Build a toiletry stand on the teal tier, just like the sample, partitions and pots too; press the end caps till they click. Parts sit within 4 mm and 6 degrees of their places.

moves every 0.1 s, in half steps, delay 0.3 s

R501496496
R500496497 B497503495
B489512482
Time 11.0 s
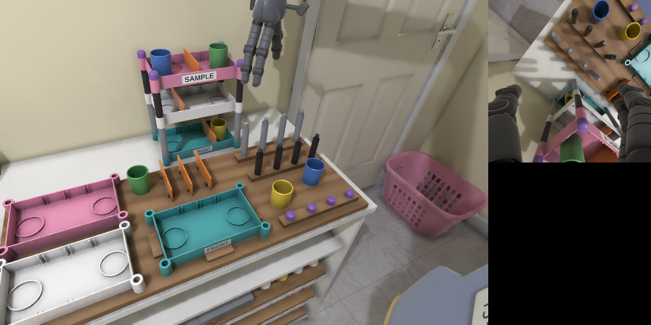C541 R521575435499600500458500409152t500408677i515590678m485590678e624455412

B480524465
R507488488 B473535451
B468541441
B466543438
B467542441
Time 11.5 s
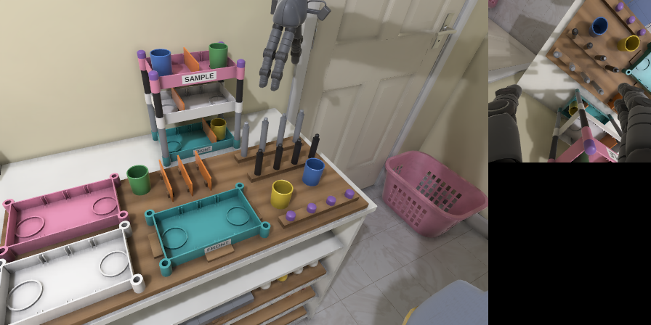C541 R537576431500600500451500413152t500408677i515590678m485590678e636455403

B472536449
B479526461
B488514478
hold
hold
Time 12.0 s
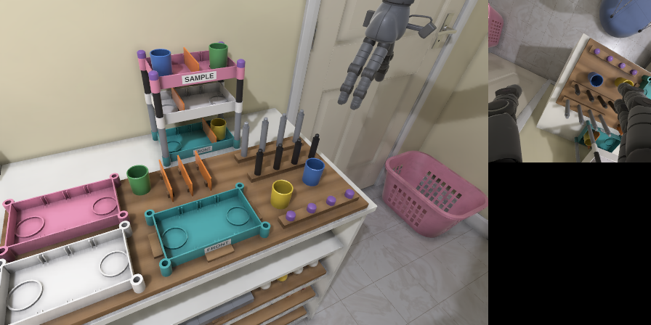C541 R582574409499600501434500425152t500408677i515590678m485590678e673455361

hold
hold
hold
hold
hold
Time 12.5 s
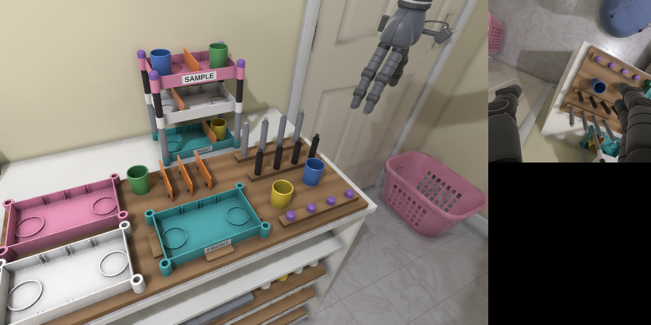C541 R587576408500600500432500427152t500408677i515590678m485590678e679455353

hold
hold
hold
hold
hold
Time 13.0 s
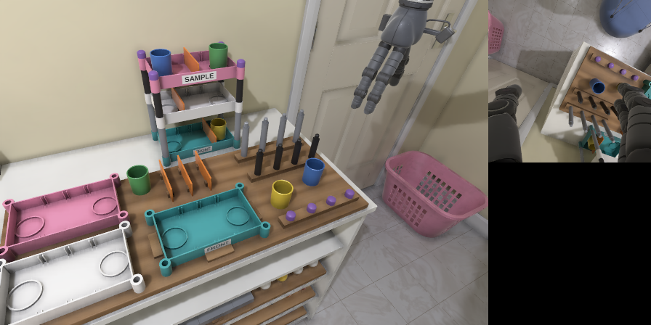C541 R587575407500600500432500427152t500408677i515590678m485590678e679455353

R502496496499502502500
R503496497
R504496500501504503500
R503496499500504504500
R503496497500506504500
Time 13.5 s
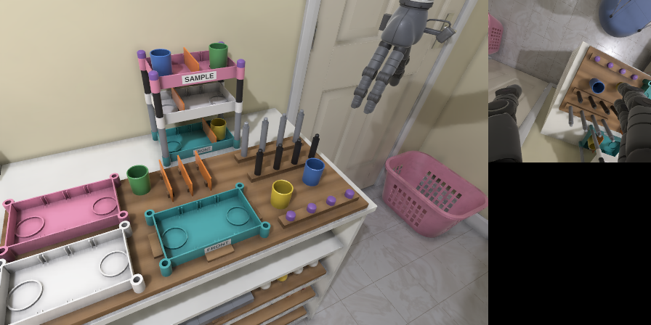C541 R587575407499600500431499427152t500408677i515590678m485590678e679455353

R506496496500506504500
R506496496500506506500
R505496498499508508500
R505496498499510508500
R505496498499510508500
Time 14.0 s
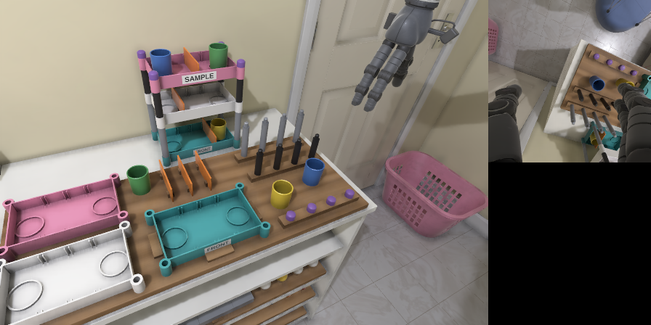C541 R588574407495600500428496431152t500408677i515590678m485590678e684458352

R503496497498510510500
R502498496498510510500
R502498496498510510500
R500498496497510512500
R498498495497510512500
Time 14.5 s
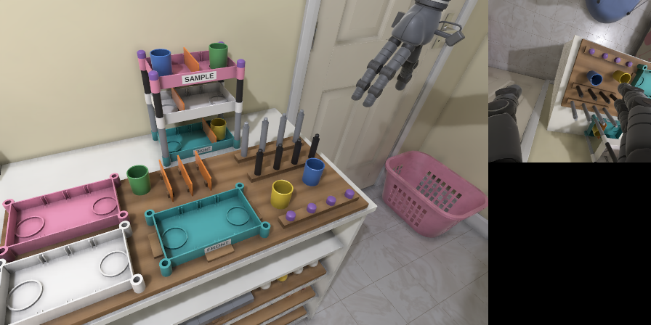C541 R590574407486599499422488438152t500408677i515590678m485590678e694466351

R498500495495510511500
R494500493495510513500
R490500494495512513500
R488500493495512513500e534560505
R484498491495510513500e534564507
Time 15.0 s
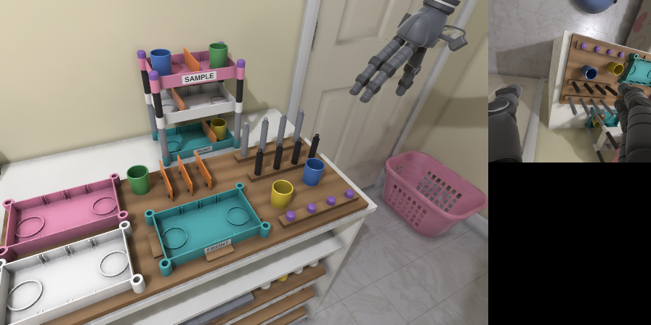C541 R589575407475597498419478446152t500408677i515590678m485590678e703476351

R480498490494510515500e529566508
R478498491494510515500e527566509
R476498490494508515500e521566511
R472498489492508514500e516564513
R469496487492508514500e512566513
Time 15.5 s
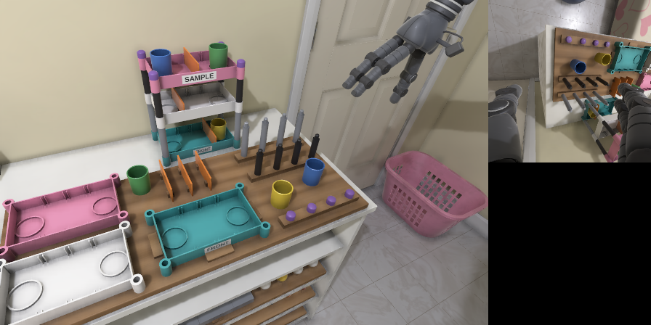C541 R585575405463593496417465456152t500408677i515590678m485590678e712491352

R464494487492506514500e509564515
R460492486492506514500e504562517
R459492485492506514500e501564518
R457490484492504514500e499560517
R455486484492504514500e493552517
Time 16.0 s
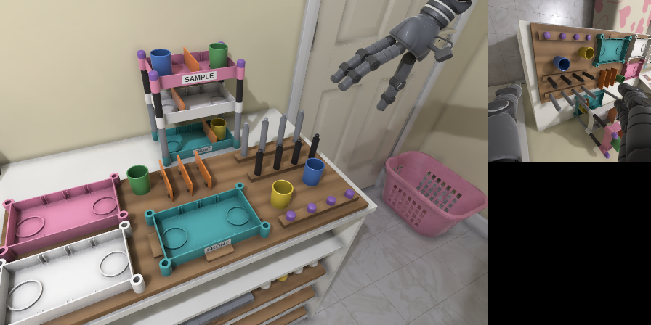C541 R576575403449586492420450466152t500408677i515590678m485590678e716509356

R454484481493502512500e491546518
R452484480493502512500e488548519
R452482480491502511500e488542519
R453480478491500511500e484536519
R451480478494500510500e482532518
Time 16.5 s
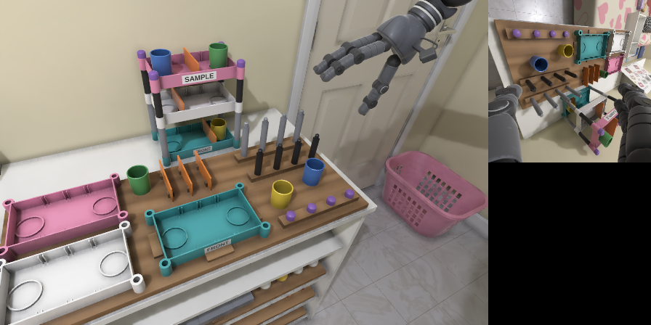C541 R565572399440579489426439473152t500408677i515590678m485590678e714526362

R451478478494500510500
R453478477492500510500
R454476475493498508500
R456476475494498508500e480522518
R458474476494498508500e485510511
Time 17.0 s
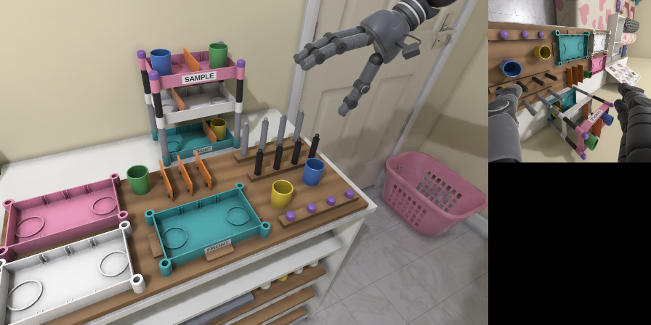C541 R550567393431571483433429479152t500408677i515590678m485590678e707538369

R460474475495498507500e481508514
R462474476495498507500e479514515
R464476477495498507500e481512514
R466478477496498505500e481504514
R468478478498498506500
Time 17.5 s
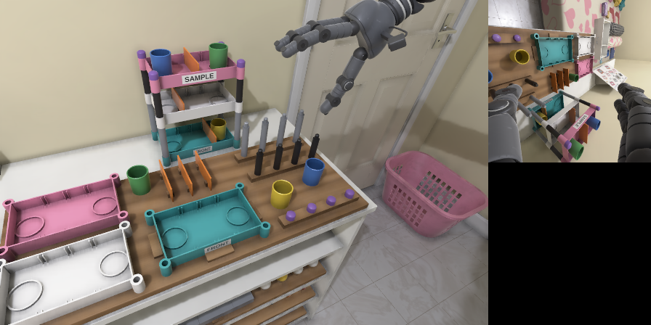C541 R540562388427565478437424482152t500408677i515590678m485590678e699545375

R473478480498498504500
R478480480497498503500
R477482482497498503500
R481484484498498504500e495502502
R485486485e497498501
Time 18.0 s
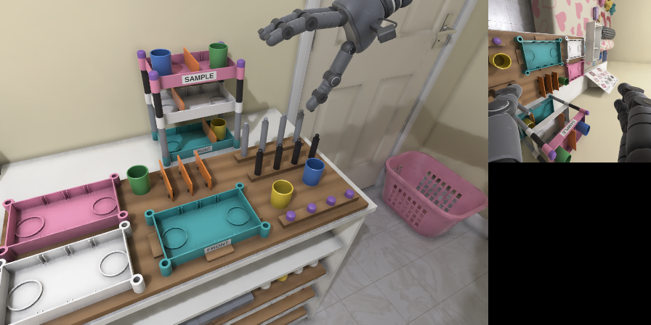C541 R530555382425561474441421483152t500408677i515590678m485590678e691549380

R488486487499500502500e497498503
R491490490e500498500
R494494493e503498499
R496494494499498502500
hold
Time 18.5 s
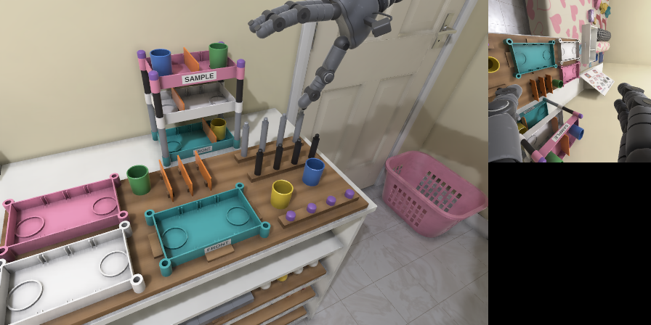C541 R525552379424559473443419484152t500408677i515590678m485590678e687550383

R499496497500500500500
hold
hold
hold
hold
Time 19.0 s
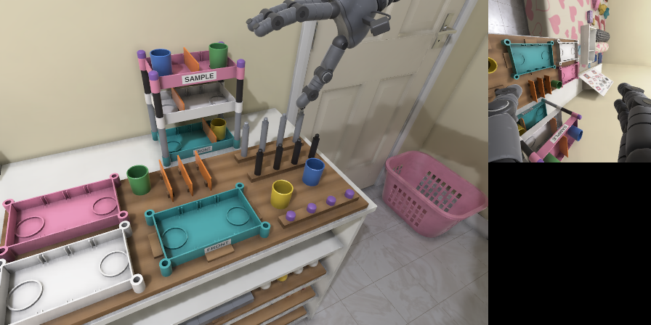C541 R525552378424558472444419484152t500408677i515590678m485590678e686550383

R502496494
R500494494
R500494494
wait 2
R488514502t500502500i500498500m500498500
R475530507t500511500i500489500m500489500
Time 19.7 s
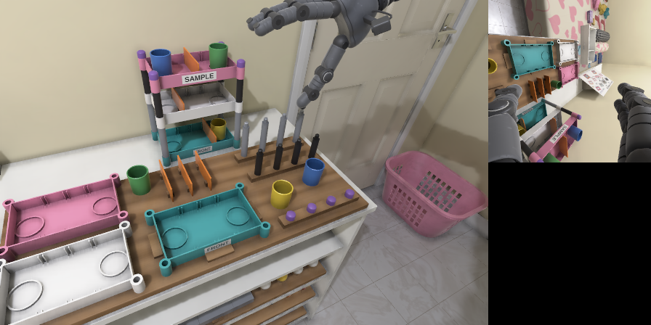C541 R525551378424558472444419484152t500408677i515590678m485590678e686550383

R468542510502500494500t500512500i500488500m500488500
R463548511505498489500t500511499i500489499m500489499
R461550512509498484500t500508499i500490499m500490499
R460548514511498479500t500506500i500489500m500489500
R461548512513496473500t500506500i500488500m500488500
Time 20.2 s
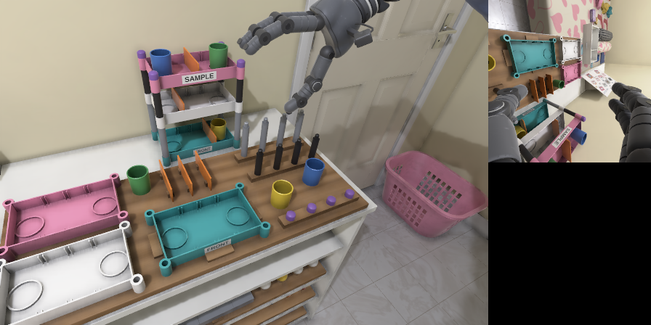C541 R520559380426561472442421483137t500419677i515579679m485579679e681553385

R461548510514496471500t500506500i500488500m500488500
R466540510512498475500t500507500i500488500m500488500e416486526
R471534508511498479500t500508500i500488500m500488500e440464519
R474530505510498480500t500509500i500488500m500488500e455442516
R474530505510498480500t500509500i500488500m500488500e455436514
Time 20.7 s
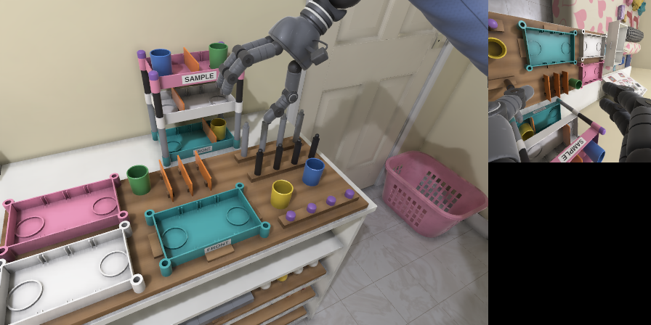C541 R509574385441577476427437474110t500430677i515562678m485562678e656558395

R475530507511498479500t500509500i500488500m500488500e450436512
R473532508511498479500t500509500i500488500m500488500e448434511
R470538509514498477500t500509500i500488500m500488500e437430507
R468540510514496476500t500510500i500488500m500488500e427426505
R464544509512496475500t500512500i500488500m500488500e411428500
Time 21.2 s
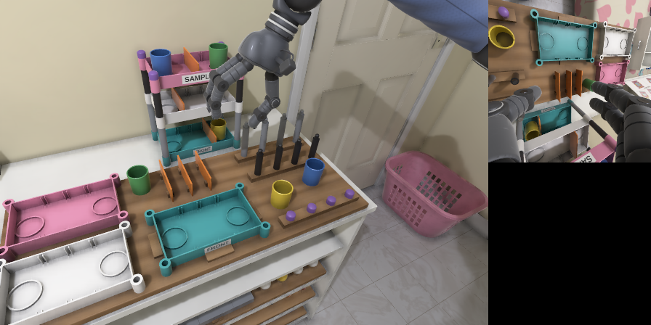C541 R502583387456588481418452468082t500441677i515546678m485546678e640543399

R461548510513498473500t500512500i500488500m500488500e400428496
R461552512514498471500t500512500i500488500m500488500e395436492
R463552511515496474500t500512500i500488500m500488500e393446486
R464550509514496477500t500512500i500495500m500495500e397450482
R467550508511498479500t500513500i500495500m500495500e401450477
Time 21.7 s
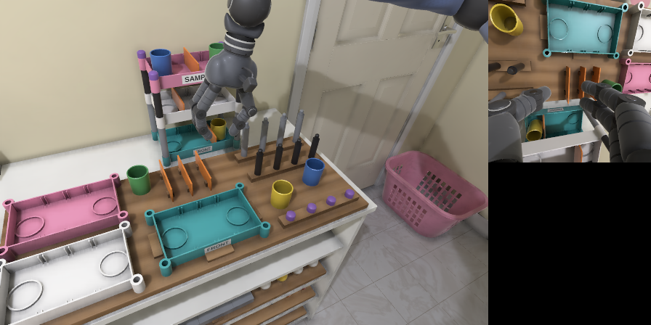C541 R492598392481598491410479461045t500459677i515527678m485527678e618523400

R474546506508498486500t500513500e420460478
R483542504505498493500t500501500e454476486
R496536500503500499500t500507497i500492498m500492498e480484492
R499532497t500505500i500499500m500499500e485488494
R501520498t500510497i500494498m500494498e493494497
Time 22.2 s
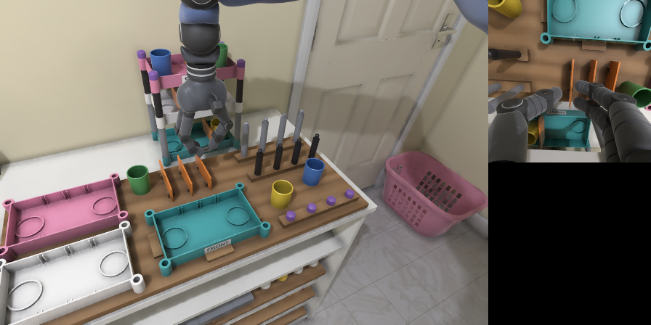C541 R484613395500600499410500457017t500478677i515517678m485517678e592508394

R500508496t500516494i500489495m500489495e496498498
R500500496t500501500i500500499m500500499
Rt500495503i500506502m500506502
hold
R501508498
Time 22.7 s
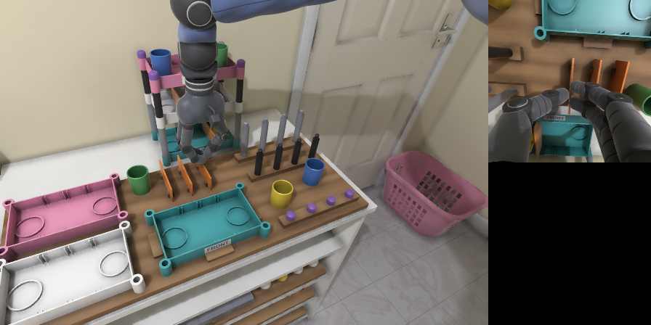C541 R484619395500600500410500457000t500490672i515507675m485507675e588504393

R501528498
R501538498
R501536498
R501520498
R502506496
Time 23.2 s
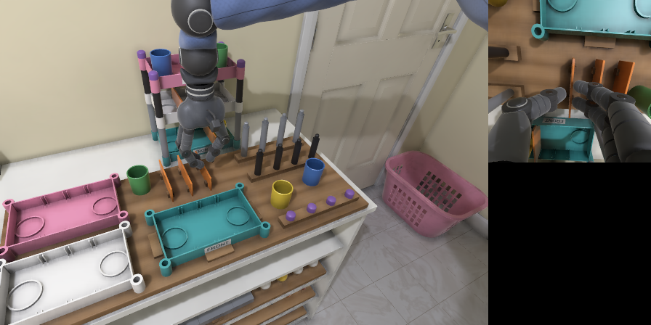C541 R484624396500600500410500457010t500483676i515515678m485515678e588506393

hold
hold
Rt500501500
Rt500505500i500495500m500495500
hold
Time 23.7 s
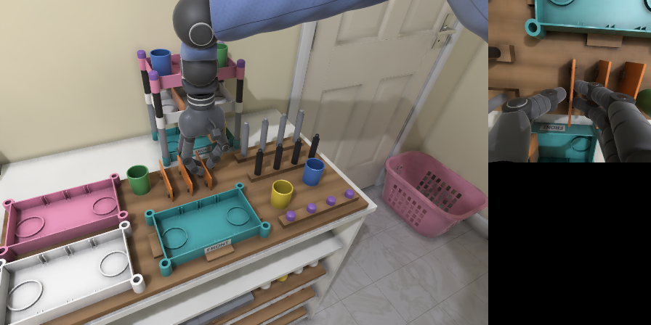C541 R484628396500600500410500457010t500483676i515516678m485516678e587509394

Rt500505500
Rt500505500i500499500m500495500
Rt500501500m500499500
Rt500511495i500491496m500491496
Rt500520489i500482492m500483492
Rt500526484i500478489m500478488
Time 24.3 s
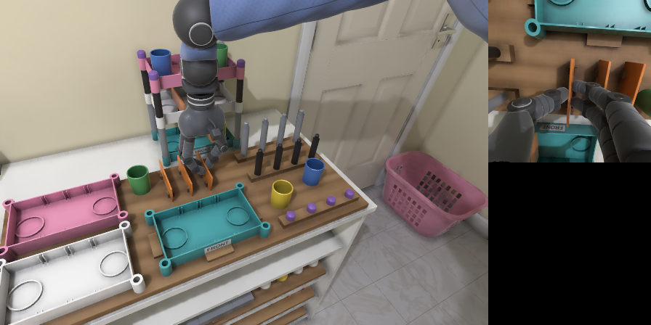C541 R484628396500600500410500457002t500488677i515512678m485512678e587509394

R501484498t500525485i500479490m500479489
R501464498t500525486i500478490m500478490
R502452496
R502454494e499466491
R504460484e497452486
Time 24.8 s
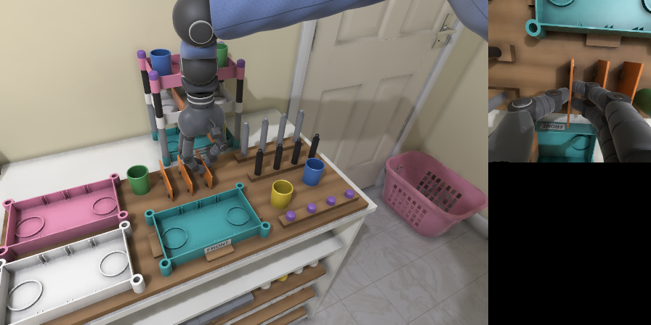C541 R484627396500600500410500457000t500490675i515511677m485510677e587509394

R510466470e505460489
R520472452e515476495
R528474438
R534476423
R538478412
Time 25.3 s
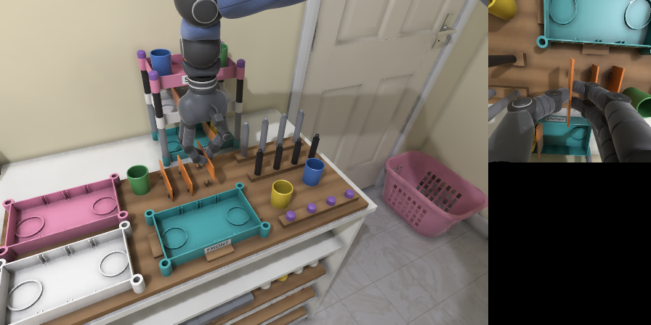C541 R486616391500600500410500457000t500490675i515510678m485510678e589499391

R538484412e520490499
R534488417
R530494428
R524500441
R517510459
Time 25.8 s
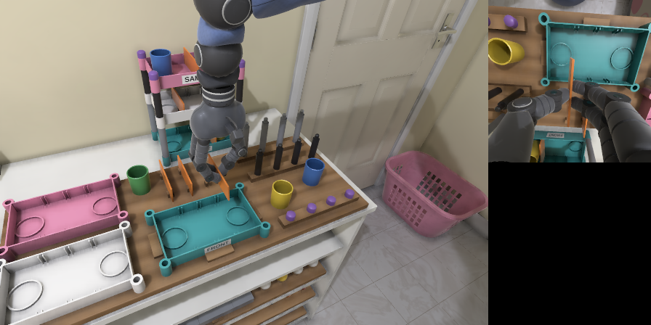C541 R494611372499600501410500457000t500490675i515510678m485510678e596494391

R510518476
R503526488e496514505
R500532494
R502524496
hold
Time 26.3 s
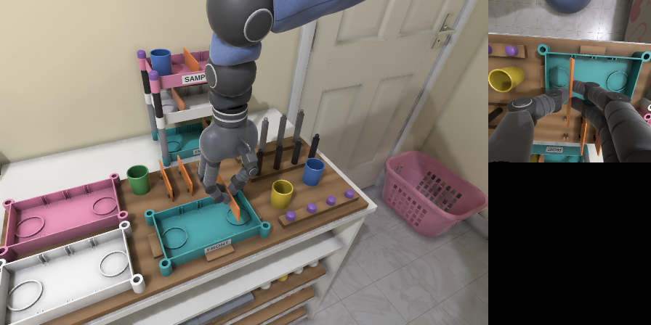C541 R500614358500600500410500457000t500490675i515510678m485510678e597495392

hold
hold
R500498496499500502500
R498498495497500507500
R496498494495500511500
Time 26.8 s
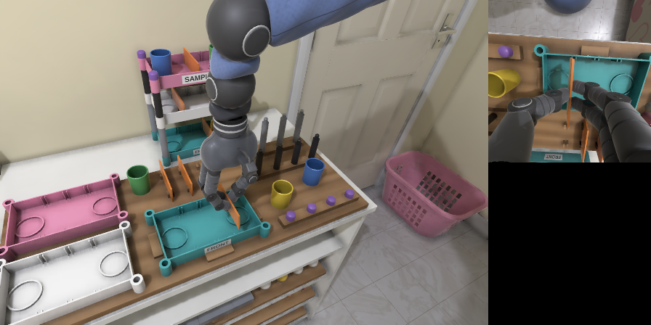C541 R500618358500600500410500457000t500490675i515510678m485510678e596498392

R498496495498500510500t500524487m500478489
hold
hold
R499498497
hold
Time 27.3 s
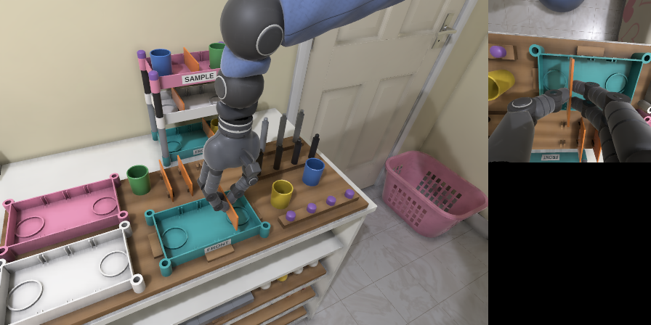C541 R500618357494600498410493457000t500490675i515510678m485510678e601500394

hold
hold
R501498498
hold
hold
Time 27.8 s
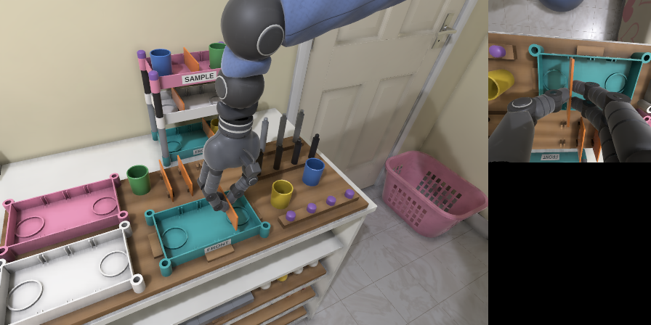C541 R499619358493600498410493457000t500490675i515510678m485510678e602500394

R501496498
hold
R501498498
R499502497
R499504497
R500504496
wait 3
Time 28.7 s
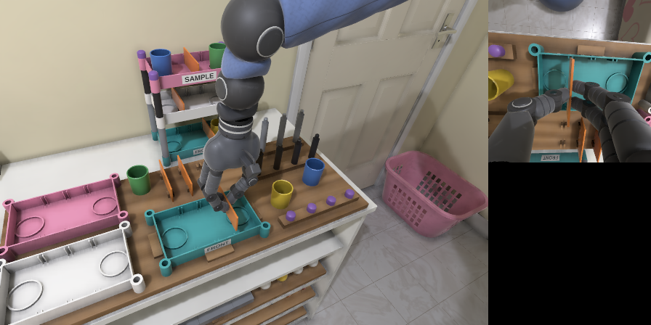C541 R499619358493600498410493457000t500490675i515510678m485510678e602501394

R501498498
hold
R501502498
R500506496
R500508496
R499508497
R501496498
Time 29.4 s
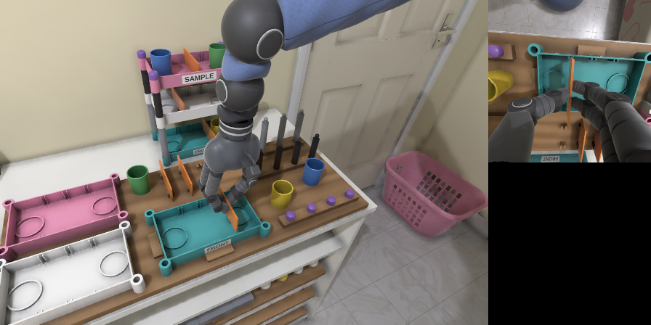C541 R500620358493600498410493457000t500490675i515510678m485510678e602501394

hold
hold
hold
hold
hold
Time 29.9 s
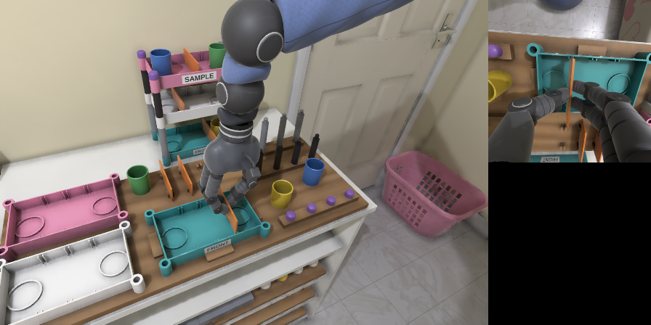C541 R500621358493600498410493457000t500490675i515510678m485510677e602502394

R499492497496498498500
R499488497494498500500
R499492497496498500500t500523488i500477489m500478489
R501498498
hold
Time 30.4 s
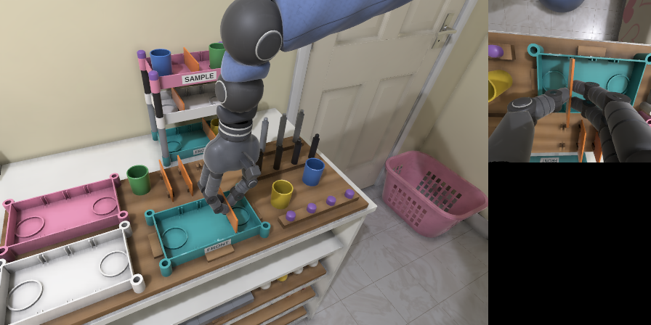C541 R499620358494600496410493457000t500490675i515510678m485510678e602502394

hold
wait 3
R501500498
R499504497500502500500
R499508497
R501508498
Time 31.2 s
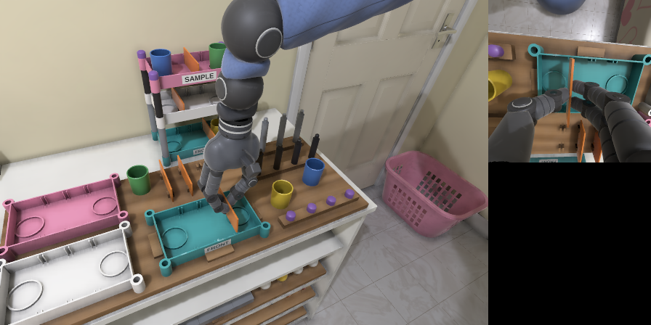C541 R500620358493600495410492456000t500490676i515510678m485510678e603502395

R501508498502500501500
R499508497
R499510497
R501510498
R502508496
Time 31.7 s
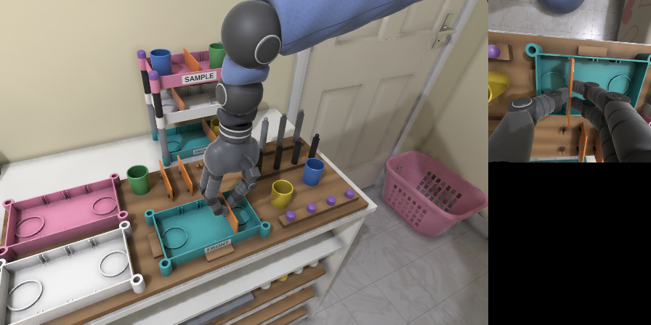C541 R500623358493600495410492457000t500490676i515510678m485510678e602504395

R500508496
R499508497
R501506498
R501502498
hold
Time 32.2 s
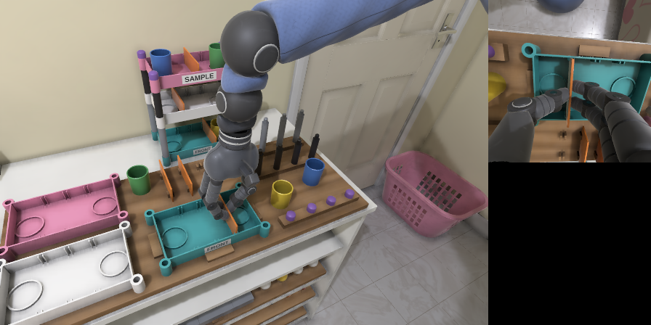C541 R499626358493600495410492457000t500490676i515510678m485510678e601506395

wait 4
R499498497
hold
hold
R500498496t500518492i500483492m500483492
Rt500506498i500494498m500494498
Rt500499500i500501500m500501500
Rt500498500i500502500m500502500
R501498498t500497499i500503499m500503499
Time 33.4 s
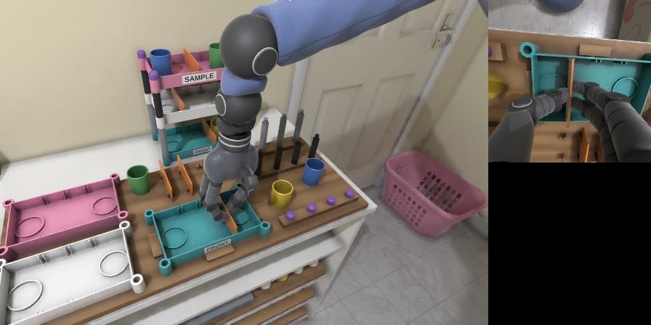C541 R499627358493600495410492457000t500489676i515510678m485510678e601507396

Rt500496500i500504500m500504500
Rt500487500i500513500m500512500
Rt500480500i500519500m500519500
Rt500475500i500524500m500524500
hold
hold
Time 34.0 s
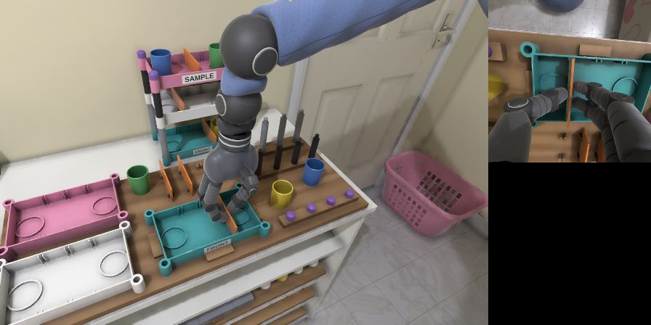C541 R499627358493600495410492457007t500485676i515515678m485515678e601507396

hold
hold
Rt500500501
hold
hold
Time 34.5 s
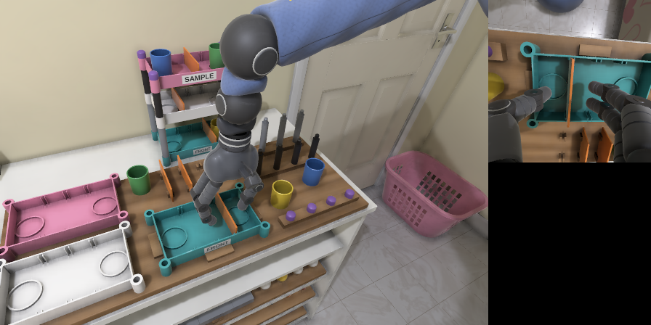C541 R499627358493600495410492457060t500458677i515540678m485540678e601507396

R499496497
R499494497
R501490498
R502474496e504484495
R502458496
R502454496501496498500
R504460500501492498500
R517470507501488498500
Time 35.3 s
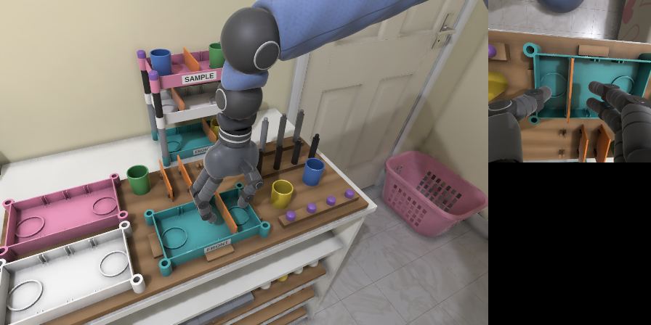C541 R499625358493600495410492457060t500458677i515540678m485540678e602505395

R534480516501486498500
R550482525503480497500
R562480528503474497500e558488500
R570480531503470497500e568486498
R574480535504468495500
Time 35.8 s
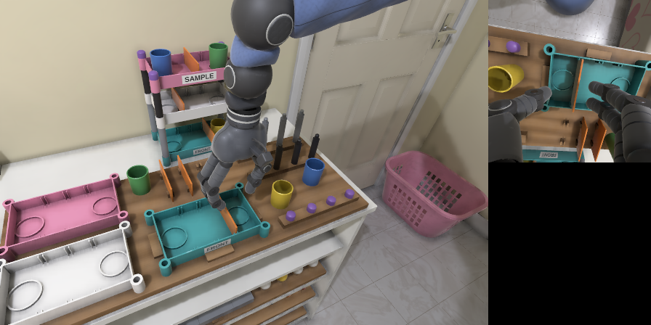C541 R505616361495600496415493448060t500458677i515540678m485540678e607500394

R573486532504468495500
R569490533504472495500
R558494528504478495500
R546500521503482497500
R528512511503488499500e524508499
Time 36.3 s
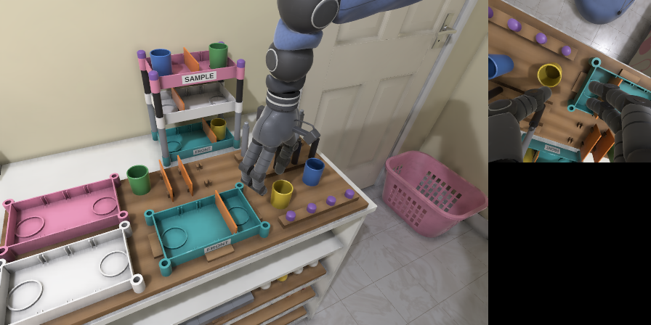C541 R525612370498600498434497425060t500458677i515540678m485540678e626498394

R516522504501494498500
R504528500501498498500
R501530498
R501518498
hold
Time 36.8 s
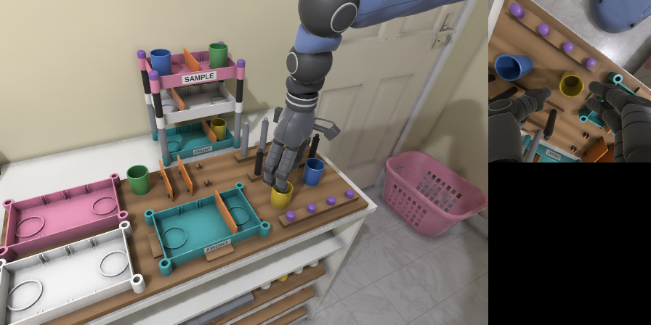C541 R534615375500600500443499418060t500458677i515540678m485540678e636500394

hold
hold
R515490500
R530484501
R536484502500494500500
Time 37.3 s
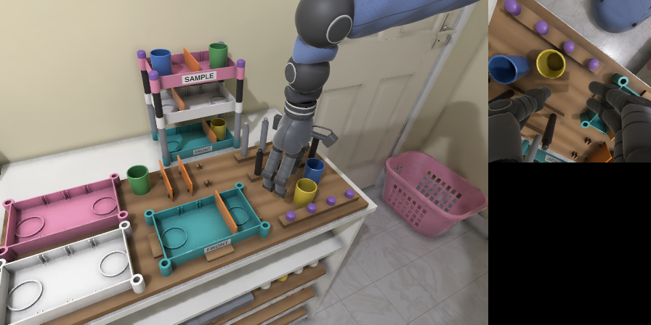C541 R534619375500600500443500418060t500458677i515540678m485540678e635502394

R532486500500488500500
R526490500500480500500
R520492499501472498500e521500496
R515496500501468498500e517498496
R513500499500470500500
